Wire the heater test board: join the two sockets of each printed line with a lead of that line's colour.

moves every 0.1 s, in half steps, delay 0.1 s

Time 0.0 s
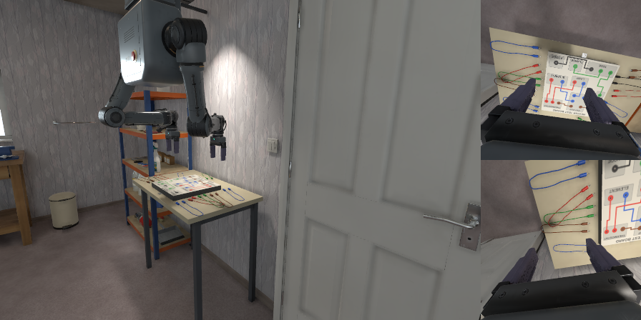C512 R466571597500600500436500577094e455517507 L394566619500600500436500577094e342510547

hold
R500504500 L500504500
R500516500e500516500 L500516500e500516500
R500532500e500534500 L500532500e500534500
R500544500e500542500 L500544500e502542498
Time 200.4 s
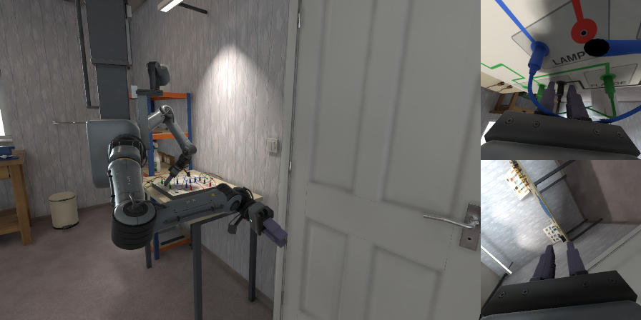C512 R530592407560529426511589544025e434569385 L372626650438579495508500400026e376508646

L535426519501498477500
L536414525501498467500
L533418528504496460500e381448481
L525436529505492456500e385454470
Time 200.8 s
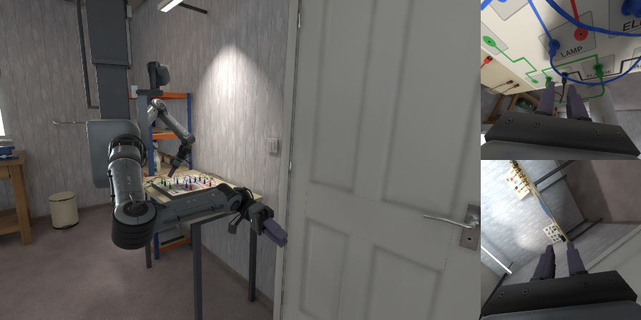C512 R530592407561529426511589544025e434569385 L379612653453588495509499400026e361497644

L520458528504490452500e387468467
L519486531506486452500e383498478
L513508532508484451500e384524486
L505512534510482451500e389526477
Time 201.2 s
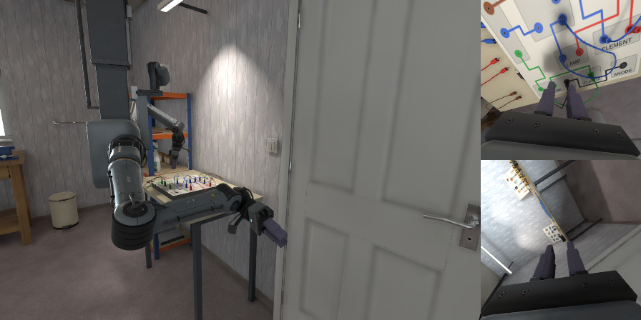C512 R530592407561529426511589544025e434569385 L384602660488599497517499401026e335491638

L495506536510480451500
L476498542510478453500
L454488545513476456500
L431478548516476460500
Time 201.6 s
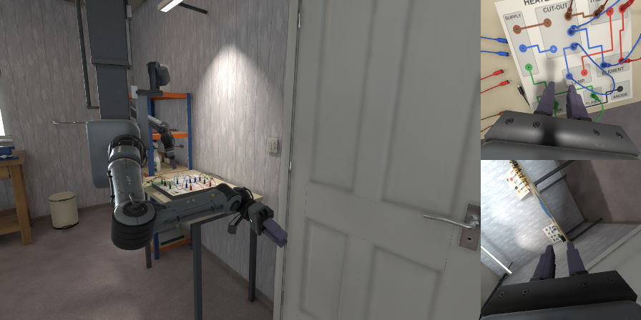C512 R530592407561529426511589544025e434569385 L383604668525597505531497405026e311496630

L415486543515478464500
L409514534513480473500
L413542523512484481500e457522464
L419558515511488485500e471524482
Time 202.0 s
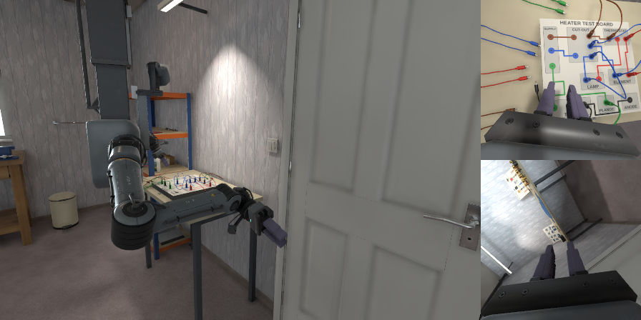C512 R530592407561529426511589544025e434569385 L365602678547585521546496411026e293497615

L428560509510490490500e476530491
L440552505507492494500
L451538500505492495500
L463524500505494497500
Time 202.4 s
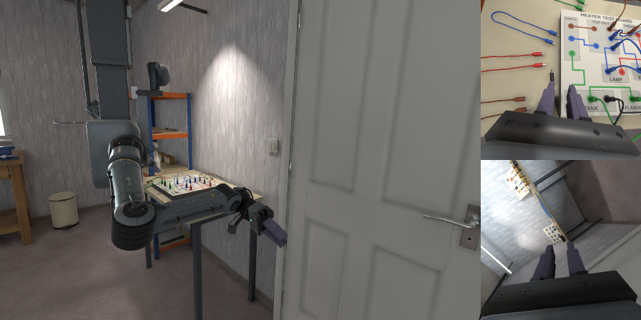C512 R530592407561529426511589544025e434569385 L350614680552579531553499415026e288503612

L471514500504496499500
L475508499502498498500
L482504500502498498500
L492500500
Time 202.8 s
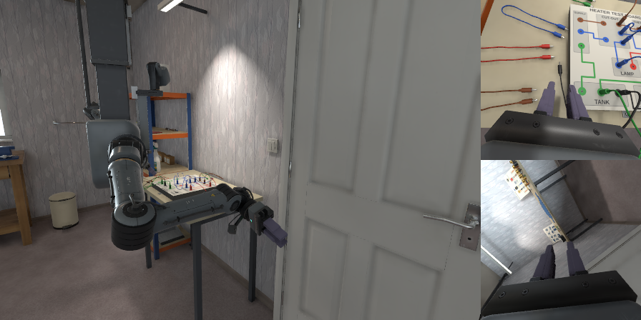C512 R530592407560529426511589544025e434569385 L342618680553577535555500417026e285506610

hold
hold
hold
hold
L522510516502500498504
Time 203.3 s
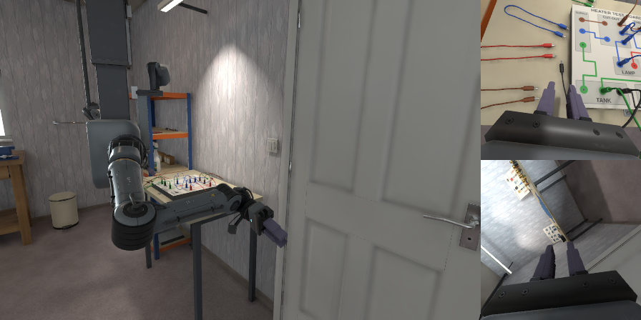C512 R530592407560529426511589544025e434569385 L341618680553577536556500417026e285506609

L546522535503502495500
L561532546506504490500
L562540548511504485500
L546544535512504481500e502574538
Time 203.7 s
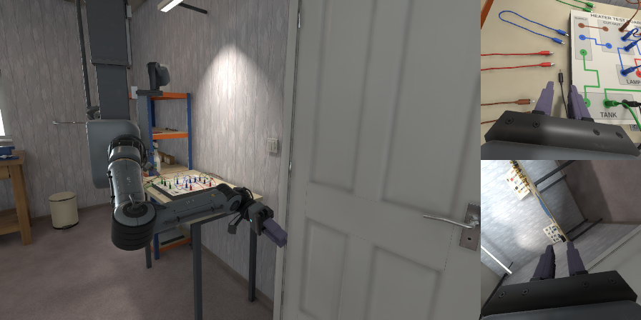C512 R530592407560529426511589544025e434569385 L348621685556574536555500416030e287513617

L529546520512506481500
L515542511510504488500
L508532507
L503524503
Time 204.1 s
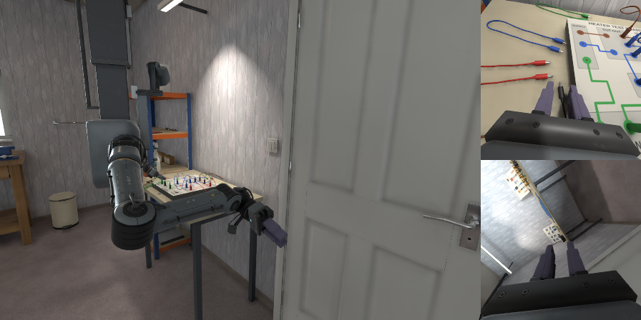C512 R530592407560529426511589544025e434569385 L357632692567562540551500414030e288527625

L500518500500500500500
L500510498
hold
hold
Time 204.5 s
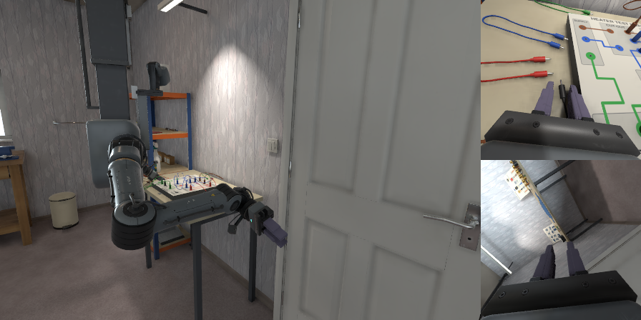C512 R530592407560529426511589544025e434569385 L358636693567562540551500414030e289530627

L500500500500500500471
hold
hold
hold
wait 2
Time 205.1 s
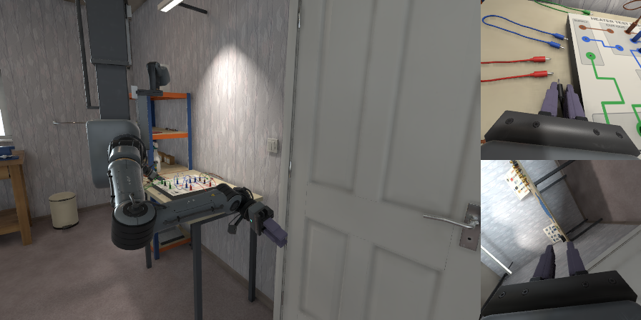C512 R530592407560529426511589544025e434569385 L358636693567562540551500414013e289530627

hold
hold
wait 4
L502470498
L503436493498500502500
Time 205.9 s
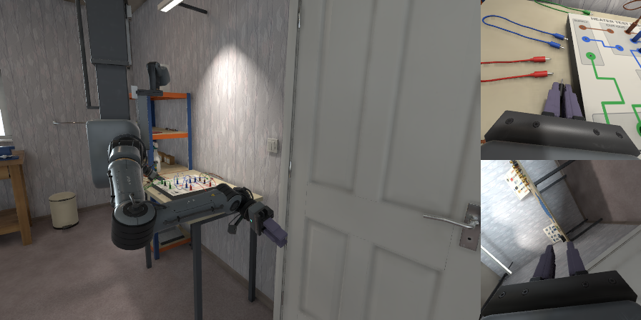C512 R530592407560529426511589544025e434569385 L358636692567562540551500414011e289530627

L504416489489500517500e493424467
L511408483480500531500e508404470
L519412475474498540500e527402482
L525422466473494545500
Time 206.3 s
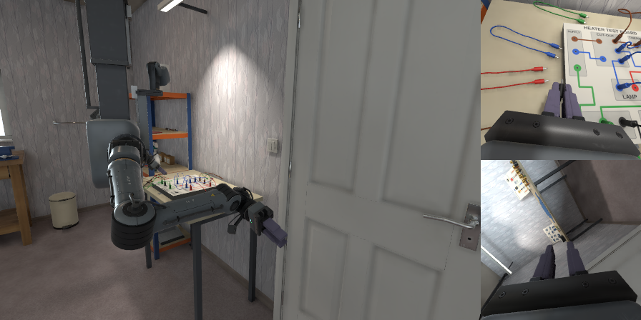C512 R530592407560529426511589544025e434569385 L359619690559573536552500414011e288514620

L533438446471492545500
L541452426470492543500
L549466414472492539500
L551476407473492537500
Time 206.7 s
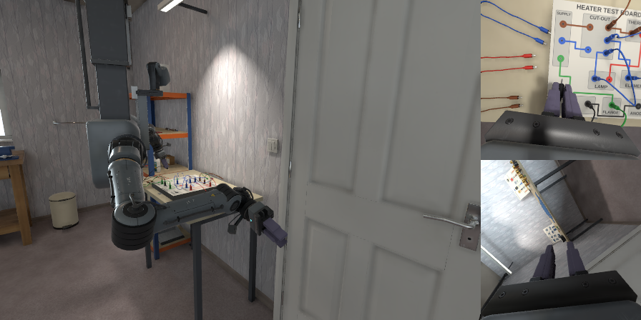C512 R530592407560529426511589544025e434569385 L366605678529593520556500417011e299498621

L551486403476492532500
L552492401478492529500
L552496401477494527500
L553498403477494527500
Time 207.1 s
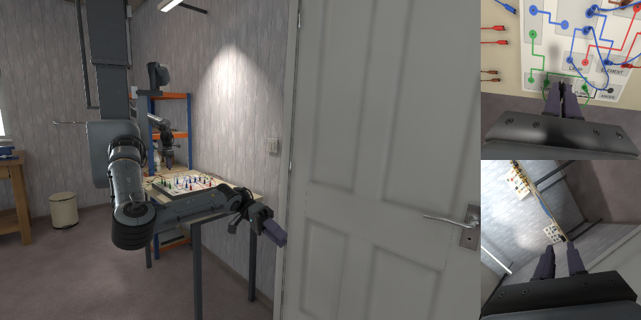C512 R530592407560529426511589544025e434569385 L379600655501600502561501421011e313495631

L548500412479492525500
L542500421478492523500
L540500430478492523500e597488522
L541500434475492526500e617458501
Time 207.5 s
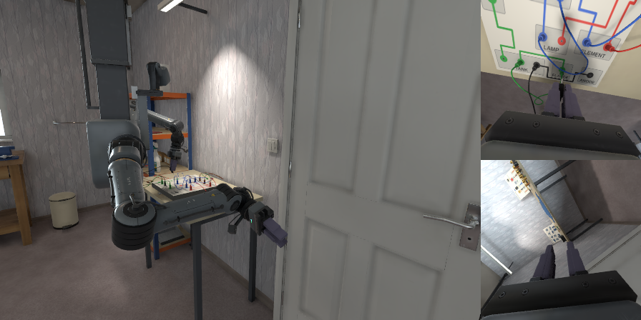C512 R530592407560529426511589544025e434569385 L389600636483597485565500424011e330502643

L543502433473492526500e620468497
L540506440469488529500
L534512450466486532500
L527536463473484524500
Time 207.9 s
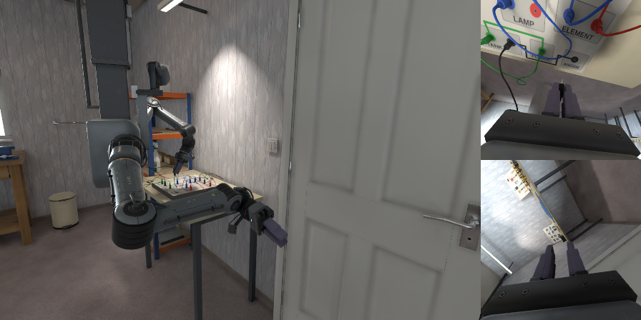C512 R530592407560529426511589544025e434569385 L396601623466588467570501429011e356496644

L519566473486484511500
L509574484495490503500
L503564493
L502544500e517518502
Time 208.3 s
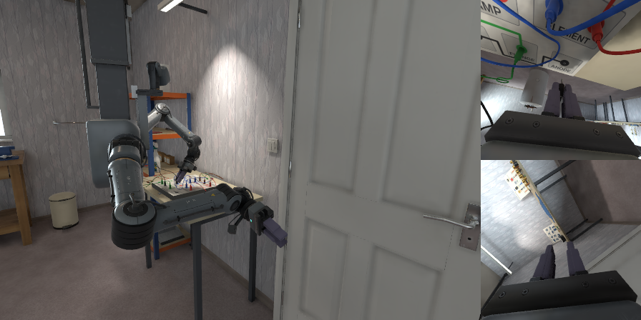C512 R530592407560529426511589544025e434569385 L400615616459577451577500436011e371506646

L501528504e512508499
L498516502
hold
hold
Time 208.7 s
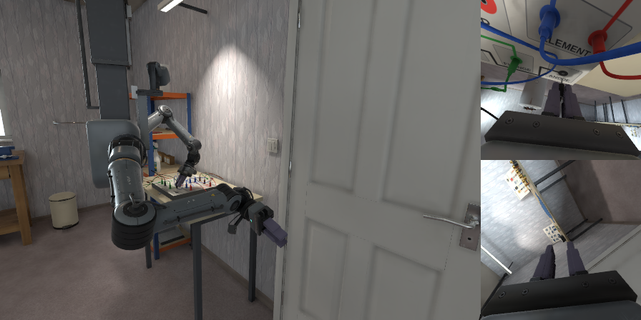C512 R530592407560529426511589544025e434569385 L400620617460578452577500436011e374509647

hold
hold
hold
hold
L502510498
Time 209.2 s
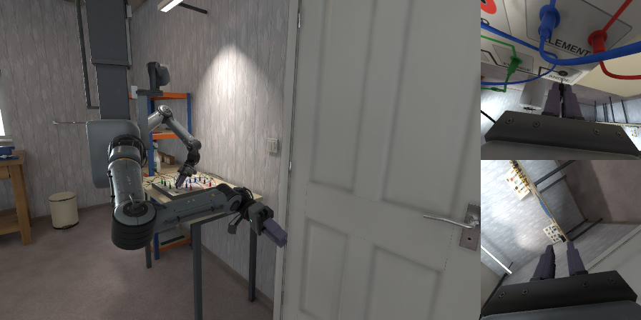C512 R530592407560529426511589544025e434569385 L400620617460578452577500436011e374509647

L502518498
L500518498
L500514500
L500514500
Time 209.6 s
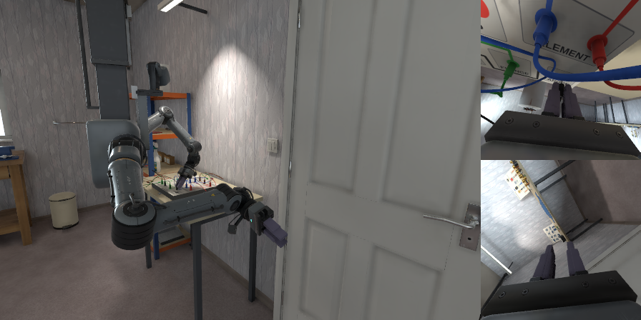C512 R530592407560529426511589544025e434569385 L400623616460578452577500436011e375510647

L500512500
L500508500
hold
hold
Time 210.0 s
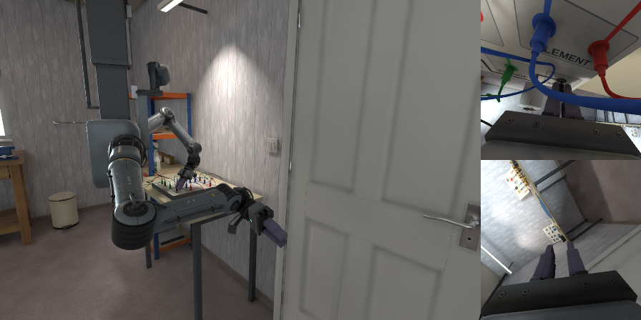C512 R530592407560529426511589544025e434569385 L400625616459577451577500436010e376512647

hold
hold
L500510500502498498500
L498516500503498497500
